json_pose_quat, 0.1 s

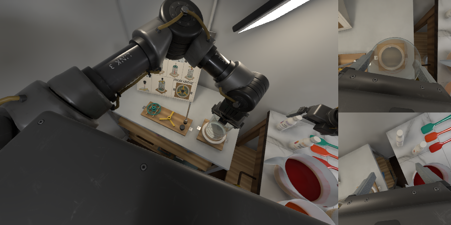R 506 -404 271, 40 -13 -91, -31 -95 0, 110. L 464 -124 190, 36 -15 -92, -37 -93 1, 106. Base. Head 21 59. Camera 113 23 707, 48 19 -86, 36 -93 0
{"right": {"position": [0.506, -0.404, 0.271], "rotation": [0.034, 0.964, -0.154, 0.212], "gripper": 0.110}, "left": {"position": [0.464, -0.124, 0.190], "rotation": [0.042, 0.962, -0.183, 0.196], "gripper": 0.106}, "base": [0.000, 0.000, 0.000], "head": [0.371, 1.031]}

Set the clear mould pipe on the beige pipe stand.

{"right": {"position": [0.507, -0.404, 0.271]}, "left": {"position": [0.464, -0.123, 0.188], "gripper": 0.096}, "head": [0.372, 1.028]}
